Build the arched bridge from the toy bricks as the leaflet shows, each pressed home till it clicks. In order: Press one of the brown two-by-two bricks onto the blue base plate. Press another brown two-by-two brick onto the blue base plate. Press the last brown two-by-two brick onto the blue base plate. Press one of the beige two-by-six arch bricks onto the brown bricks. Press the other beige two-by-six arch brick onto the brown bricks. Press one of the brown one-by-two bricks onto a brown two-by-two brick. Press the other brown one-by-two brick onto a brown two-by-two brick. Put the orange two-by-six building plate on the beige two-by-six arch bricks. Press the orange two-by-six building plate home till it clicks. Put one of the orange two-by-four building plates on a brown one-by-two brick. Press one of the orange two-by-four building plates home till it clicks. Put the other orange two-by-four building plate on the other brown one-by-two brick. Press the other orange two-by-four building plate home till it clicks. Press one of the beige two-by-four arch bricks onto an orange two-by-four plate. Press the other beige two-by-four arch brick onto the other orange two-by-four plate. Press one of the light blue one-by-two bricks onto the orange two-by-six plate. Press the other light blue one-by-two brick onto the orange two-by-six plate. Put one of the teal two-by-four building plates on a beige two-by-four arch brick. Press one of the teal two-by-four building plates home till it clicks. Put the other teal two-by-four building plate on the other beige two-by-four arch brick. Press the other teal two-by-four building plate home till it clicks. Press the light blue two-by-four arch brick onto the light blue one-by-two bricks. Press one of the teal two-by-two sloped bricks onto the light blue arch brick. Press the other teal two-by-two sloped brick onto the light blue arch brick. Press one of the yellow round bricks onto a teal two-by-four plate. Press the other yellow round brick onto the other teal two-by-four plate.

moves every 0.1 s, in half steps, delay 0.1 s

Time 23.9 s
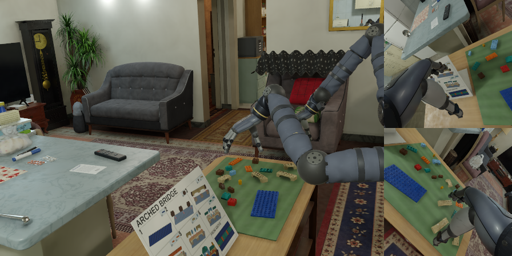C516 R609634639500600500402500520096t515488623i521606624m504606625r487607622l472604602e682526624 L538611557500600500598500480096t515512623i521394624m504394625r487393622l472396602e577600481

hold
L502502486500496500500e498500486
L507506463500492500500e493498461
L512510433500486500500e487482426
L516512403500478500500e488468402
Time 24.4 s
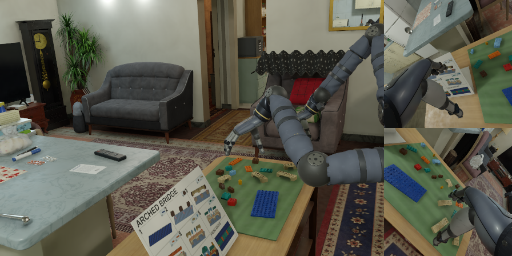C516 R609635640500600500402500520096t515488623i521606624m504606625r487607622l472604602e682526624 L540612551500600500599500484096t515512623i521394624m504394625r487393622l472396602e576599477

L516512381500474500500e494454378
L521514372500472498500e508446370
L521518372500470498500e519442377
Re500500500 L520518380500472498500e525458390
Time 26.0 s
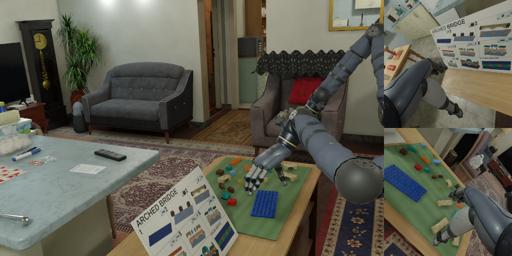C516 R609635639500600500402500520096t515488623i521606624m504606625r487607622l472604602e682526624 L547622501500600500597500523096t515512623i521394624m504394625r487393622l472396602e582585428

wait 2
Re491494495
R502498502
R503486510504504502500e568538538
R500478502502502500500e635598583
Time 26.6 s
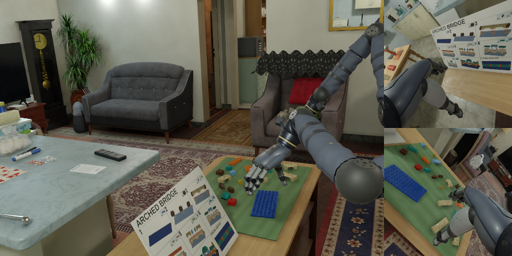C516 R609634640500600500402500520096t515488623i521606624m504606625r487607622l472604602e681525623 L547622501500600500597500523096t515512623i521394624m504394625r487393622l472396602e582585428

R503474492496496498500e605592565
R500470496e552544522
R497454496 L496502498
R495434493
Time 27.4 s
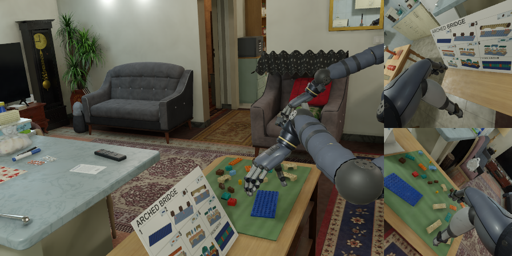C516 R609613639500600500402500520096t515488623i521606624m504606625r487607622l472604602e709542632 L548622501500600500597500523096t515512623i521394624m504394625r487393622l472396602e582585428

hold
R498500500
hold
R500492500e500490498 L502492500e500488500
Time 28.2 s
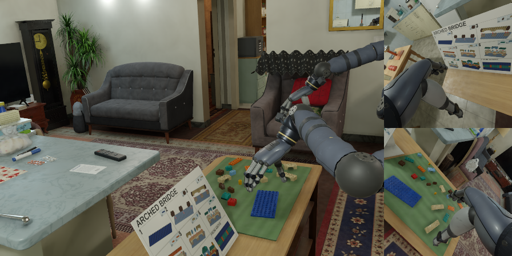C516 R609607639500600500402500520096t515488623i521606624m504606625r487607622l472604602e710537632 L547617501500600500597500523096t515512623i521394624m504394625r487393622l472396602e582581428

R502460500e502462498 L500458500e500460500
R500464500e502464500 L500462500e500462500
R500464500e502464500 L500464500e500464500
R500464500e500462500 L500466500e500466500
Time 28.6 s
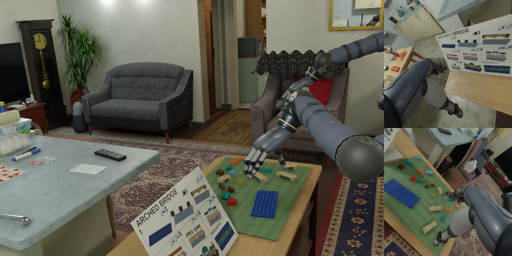C516 R609597639500600500402500520096t515488623i521606624m504606625r487607622l472604602e710529632 L547607501500600500597500523096t515512623i521394624m504394625r487393622l472396602e582572428

R500464500e500462500 L502464500e500464500
R500464500e500462500 L502464500e500464500
R500468500e500462502 L500468500e500464500
R500480500e498464502 L500478500e500470500
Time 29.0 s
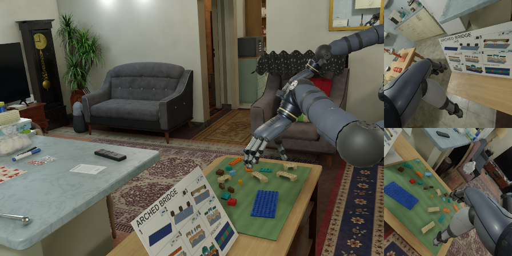C516 R609589639500600500402500520096t515488623i521606624m504606625r487607622l472604602e710521632 L547599502500600500597500523096t515512623i521394624m504394625r487393622l472396602e582564428

Re498482502
R500498500
hold
R500498500500500502500
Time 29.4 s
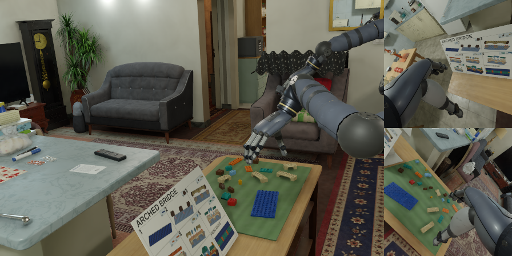C516 R609587639501600500402501520096t515488623i521606624m504606625r487607622l472604602e709516632 L548597501500600500597500523096t515512623i521394624m504394625r487393622l472396602e582560428

hold
B500500499
B500500494
B500500485
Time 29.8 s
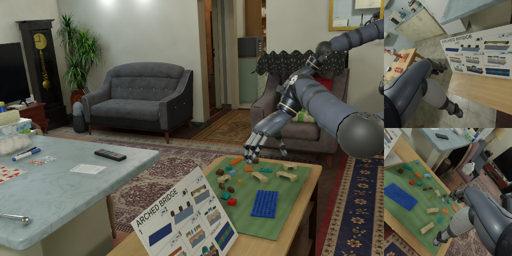C516 R609587639500600500402500520096t515488623i521606624m504606625r487607622l472604602e710517632 L548597502500600500597500523096t515512623i521394624m504394625r487393622l472396602e582560428

B500500475
B500500466
R504500502 B500500459
L500500502 B500500451
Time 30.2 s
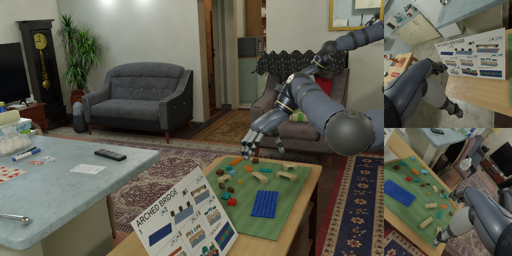C516 R617587644500600500404500527096t515488623i521606624m504606625r487607622l472604602e718517630 L547597511500600500599500517096t515512623i521394624m504394625r487393622l472396602e576560435

L500500502 B500500445
R502498500 B500500438
B500500433
R502500502 L502498502 B500500428
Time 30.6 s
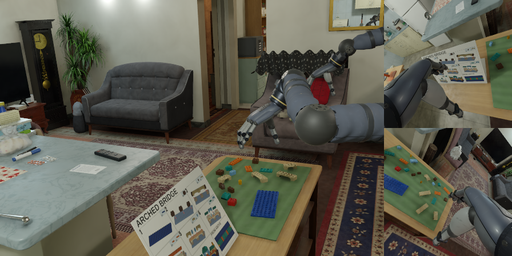C516 R640587653500600500409500542096t515488623i521606624m504606625r487607622l472604602e737517623 L548597534500600500600500500096t515512623i521394624m504394625r487393622l472396602e565560454

B500500425
R502500500 B500500422
B500500420
B500500418
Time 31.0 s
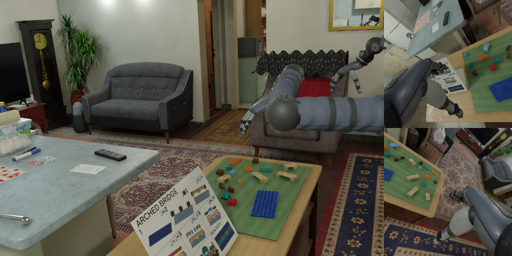C516 R673587660500600500421500562096t515488623i521606624m504606625r487607622l472604602e760517608 L556597565500600500597500478096t515512623i521394624m504394625r487393622l472396602e554560483

B500500418
B500500420
B500500422
B500500425
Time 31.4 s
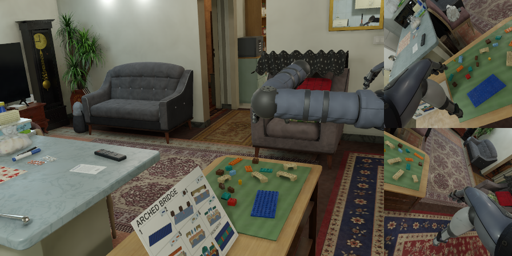C516 R709587659500600500439500579096t515488623i521606624m504606625r487607622l472604602e781517587 L573597595500600500589500454096t515512623i521394624m504394625r487393622l472396602e551560516

B501500427
B501500432
B501500439
B501499447
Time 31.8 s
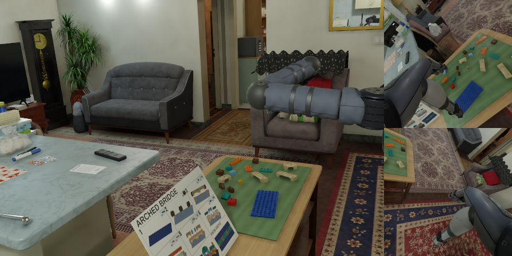C516 R738585647500600501457499591096t515488623i521606624m504606625r487607622l472604602e796519565 L591596615501600501577500436096t515512623i521394624m504394625r487393622l472396602e556560548

B500499454
R519500496 B499499461
L507496493 B499499469
L496504500 B499499478
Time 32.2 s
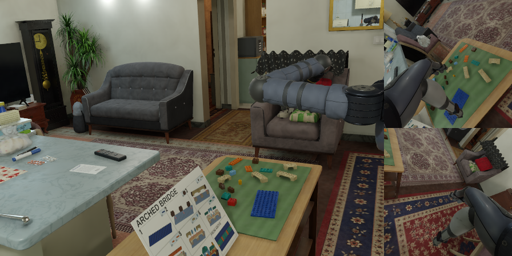C516 R759587641500600500471500596096t515488623i521606624m504606625r487607622l472604602e803521548 L609596630500600500566500425096t515512623i521394624m504394625r487393622l472396602e564559569

B499499487
R488500513 L485510510 B501499495
R485500510 B509499500
B522499501
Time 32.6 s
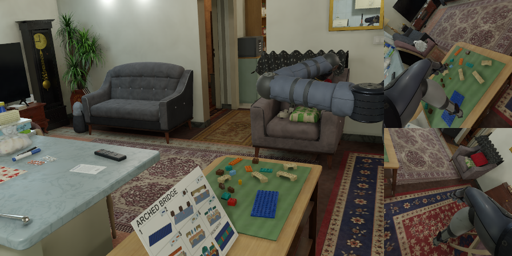C516 R767586636499600501476499597096t515488623i521606624m504606625r487607622l472604602e803519545 L616595632499600501563501422096t515512623i521394624m504394625r487393622l472396602e565560573

B536499503
B547500506
B555500507
B560501507
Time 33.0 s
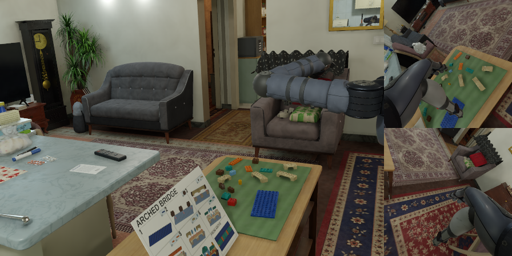C516 R763586649500600501477499597096t515488623i521606624m504606625r487607622l472604602e799517560 L612596646500600501562500422096t515512623i521394624m504394625r487393622l472396602e560561585

B559501504
B555500502
B547500500
B536500502
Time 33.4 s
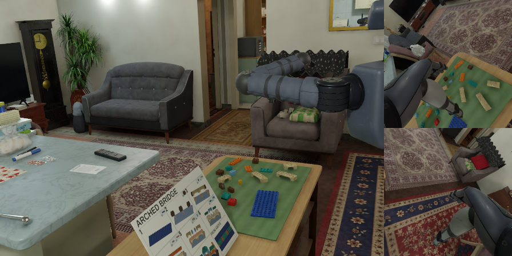C516 R751586677501600500476501597096t515488623i521606624m504606625r487607622l472604602e794519583 L601598673502600500563499423096t515512623i521394624m504394625r487393622l472396602e555560611

B524500497
B509500499
B500500505
B499500511
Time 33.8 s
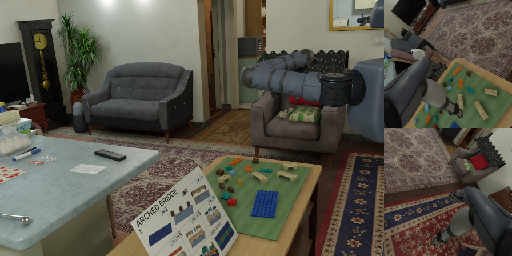C516 R758588685497600501476499597096t515488623i521606624m504606625r487607622l472604602e791518595 L608594681498600501563502422096t515512623i521394624m504394625r487393622l472396602e552560620

B500500519
B500500528
R509504507 L514496504 B499500536
R523510509 B499500542
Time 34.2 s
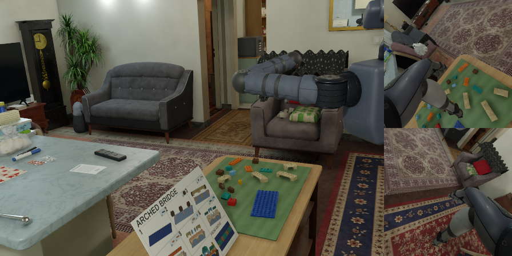C516 R742585690501600500470500595096t515488623i521606624m504606625r487607622l472604602e787517604 L591597677501600500568499427096t515512623i521394624m504394625r487393622l472396602e547561612

B500500548
L508500501 B500500556
B500500562
B500500567
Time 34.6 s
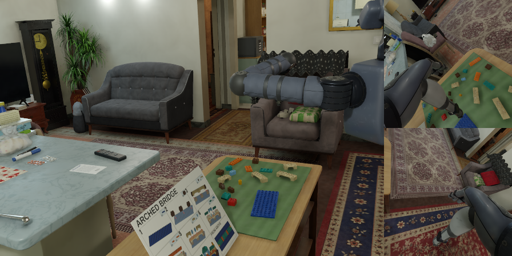C516 R725586700500600500456500590096t515488623i521606624m504606625r487607622l472604602e781518619 L579596664500600500578500437096t515512623i521394624m504394625r487393622l472396602e543560594

R503502504 B500500571
L509500505 B500500575
R515504506 B500500578
R522502505500500502500 B500500581
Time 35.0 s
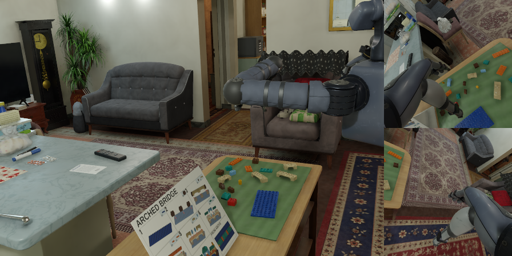C516 R692586707501600500438500578096t515488623i521606624m504606625r487607622l472604602e769520639 L557597641501600500589499455096t515512623i521394624m504394625r487393622l472396602e540560567

B500500582
L505500505 B500500582
B501500582
R499500506 B501500581
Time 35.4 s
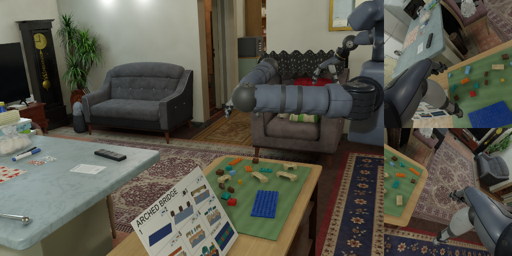C516 R658586708500600500420500560096t515488623i521606624m504606625r487607622l472604602e748521660 L544596611500600500598501479096t515512623i521394624m504394625r487393622l472396602e543559536

B500500580
B500500577
B500500573
R505498507 B500500569
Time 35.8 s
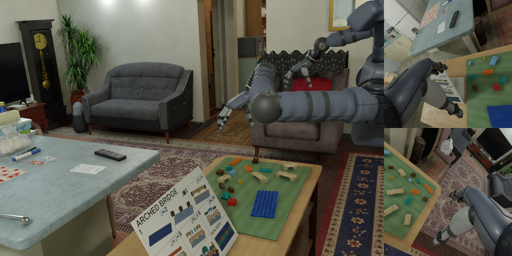C516 R623587700500600500408500539096t515488623i521606624m504606625r487607622l472604602e722521676 L535596578500600500600500503096t515512623i521394624m504394625r487393622l472396602e553559505

B500500565
B501500559
B501500553
R505500509 L499502506 B500500546
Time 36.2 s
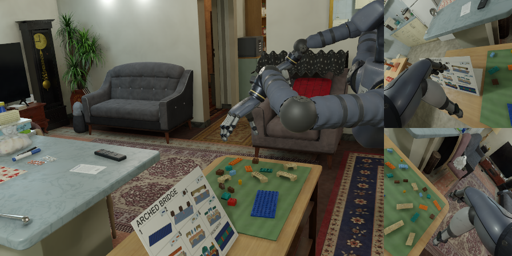C516 R596586687500600500402500520096t515488623i521606624m504606625r487607622l472604602e699521683 L535597550500600500597500523096t515512623i521394624m504394625r487393622l472396602e567559482

B500500539
B500500531
R505498507 L502500504 B500500524
B500500516
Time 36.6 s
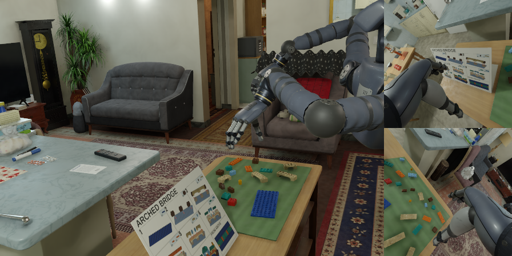C516 R581587678500600500400500508096t515488623i521606624m504606625r487607622l472604602e684521685 L537597534500600500594500535096t515512623i521394624m504394625r487393622l472396602e578559469

L511498489 B501500508
hold
L517496476
hold
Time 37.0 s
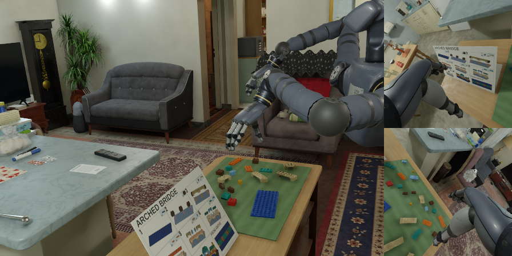C516 R577587677500600499400500505096t515488623i521606624m504606625r487607622l472604602e683517682 L537597531500600500593500537096t515512623i521394624m504394625r487393622l472396602e584560462

R505504505
hold
hold
hold
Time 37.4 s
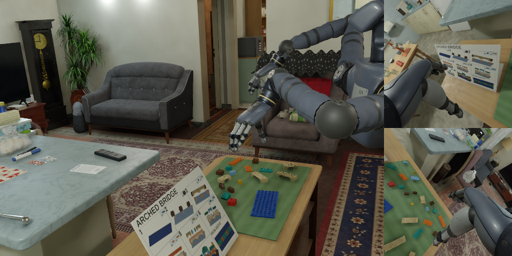C516 R579586674500600500400500505096t515488623i521606624m504606625r487607622l472604602e684517682 L538597529500600501593500537096t515512623i521394624m504394625r487393622l472396602e584560461

hold
hold
R509498495 L507500495
hold
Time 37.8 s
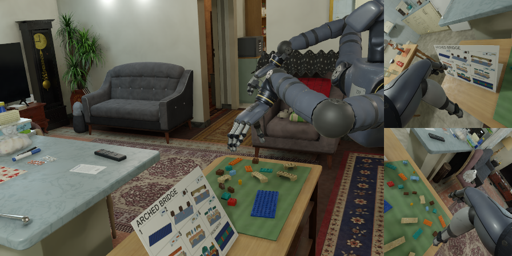C516 R578586675500600500400500505096t515488623i521606624m504606625r487607622l472604602e684517682 L538597530500600500593500537096t515512623i521394624m504394625r487393622l472396602e584560461

R503504506i501500500r500489501l500498501
Ri502500500m501500500r500458494l502476507
Ri502500500m502500500r502437467l506446496
Rm502500500r503449447l507439468
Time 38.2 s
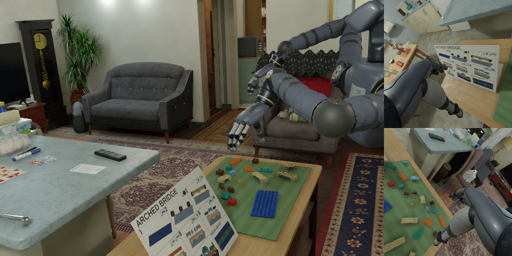C516 R578587675500600500400500505096t515488623i522605624m504606625r487590622l472598605e684517682 L538597530500600500593500537096t515512623i521394624m504394625r487393622l472396602e584560461

Rr502476457l504462454
Rl502489463
Rr500500496l500500484
Rt500501500i501498501m500499500r500501495l501500494
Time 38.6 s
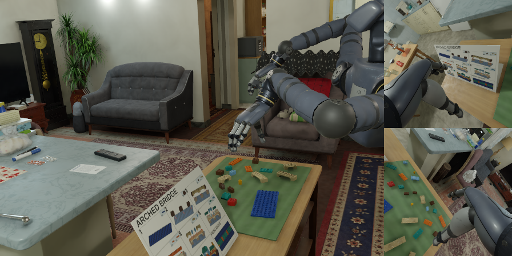C516 R578586675500600500400500505096t515488623i523606624m506606625r490539571l478539565e684517682 L538597530500600500593500537096t515512623i521394624m504394625r487393622l472396602e584560461

R504512517500502500500t500509501i501488501m500491500
R503528541500508502500t500511501i500486501m500488500
R499546574500514504500t500514501i500488500m500488500
R498558604502520504500t500512500i500490499m500488500
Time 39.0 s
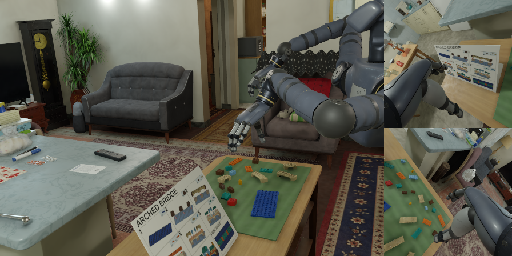C516 R578589679499600500400499508086t515495624i524594626m506599625r490540567l479539559e684518683 L538597529500600500593500537096t515512623i521394624m504394625r487393622l472396602e584560461

R496570620502522504500t500512500i500489500m500488500e442522533
R495580624502524504500t500506500i500495500m500489500
R497588610504522502500t500506500i500496500m500495500
R499594591504518502500i500498500m500499500r500500499
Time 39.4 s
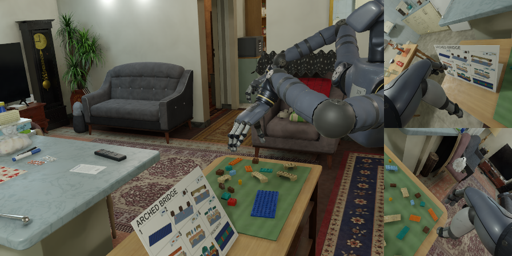C516 R576604703496600500403496524059t515509624i524583625m506584625r490540567l479539559e678523688 L538597530500600500593500537096t515512623i521394624m504394625r487393622l472396602e584560461

R502600565502512502500t501514499i499492500m500495499r500500497l500501499
R503604541502508502500t500503500i500498500m500497500r500500499l500501500
R504606521t500511499i500495500m500493499r500500498l500501499
R505608505t499494500i501503500m500502500r500500501l500500501
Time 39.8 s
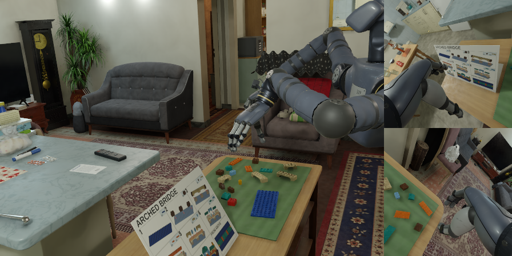C516 R575625718495600501406495534045t516519624i523577625m506579625r490540565l479539558e667531694 L538597530500600500593500537096t515512623i521394624m504394625r487393622l472396602e585560461

R504608498i500503500
R504604497
R504602497
R505598495
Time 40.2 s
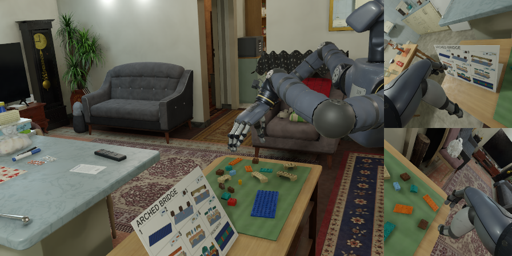C516 R576648719495600501406495534052t515514624i524580625m506581625r490540566l478539559e665549701 L538597530500600500593500537096t515512623i521394624m504394625r487393622l472396602e585560461

R507592495502500500500
R509584495
R511574495
R511566495
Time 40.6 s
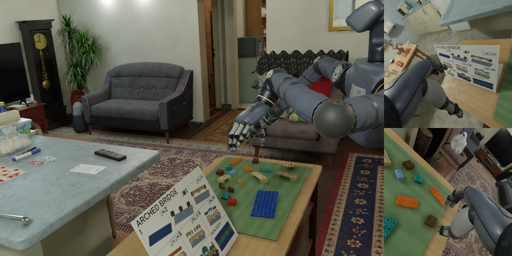C516 R575668718496600501406496534053t514513624i523580625m506581625r490540566l478539559e661565703 L538597530500600500593500537096t515512623i521394624m504394625r487393622l472396602e585560461

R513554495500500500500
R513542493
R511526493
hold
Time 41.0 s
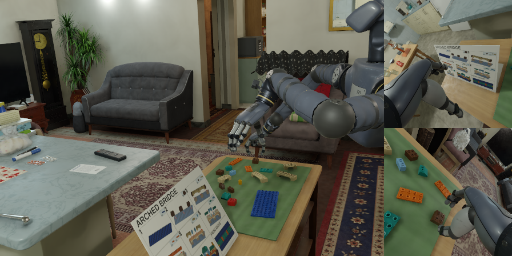C516 R575679719496600501406496534053t514513624i523580625m506581625r490540566l478539559e658574702 L538597530500600500593500537096t515512623i521394624m504394625r487393622l472396602e585560461

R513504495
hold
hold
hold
